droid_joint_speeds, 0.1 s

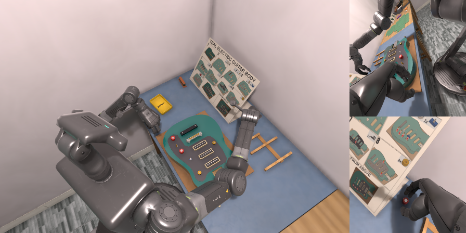R joints 57 15 -39 53 34 -59 29, 688 -162 877, 1 21 -98, 100 -8 0, 34, tips 15 23 124, 24 71 126, 6 71 125, -10 40 66, -21 39 60. L joints 17 36 -11 127 78 -101 -42, 304 172 930, 0 0 -100, 0 100 0, 25, tips 15 -27 125, 23 -67 126, 7 -67 125, -10 -40 66, -21 -39 59. Torso joints 330. Base. Camera 19 -339 1890, 37 41 -84, 65 -76 -9

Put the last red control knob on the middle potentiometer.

[0.02, -0.01, 0.01, -0.07, 0.02, 0.03, -0.04, 0.65, 0.000, 0.000, 0.000, 0.000, 0.000, 0.000, 0.000, 0.000, 0.000, 0.000, 0.000, 0.000, 0.000, 0.000, 0.000, 0.00, 0.00, 0.00, 0.00, 0.00, 0.00, 0.00, 0.73, 0.000, 0.000, 0.000, 0.000, 0.000, 0.000, 0.000, 0.000, 0.000, 0.000, 0.000, 0.000, 0.000, 0.000, 0.000, 0.000, 0.000, 0.000, 0.00]
